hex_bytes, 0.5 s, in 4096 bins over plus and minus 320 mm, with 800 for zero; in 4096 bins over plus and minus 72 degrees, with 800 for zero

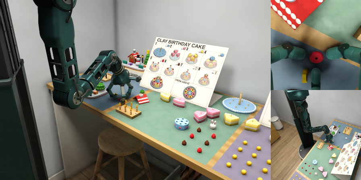R -71 493 991, 0 100 -1, -72 0 -70, 41, tips 0 -29 137, 25 14 137, -25 14 137. Base. Camera 498, 0 41 91, 100 0 0

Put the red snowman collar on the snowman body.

7FE801823800800800CB280081C7F87F17F47FB80F7F47FB800800800
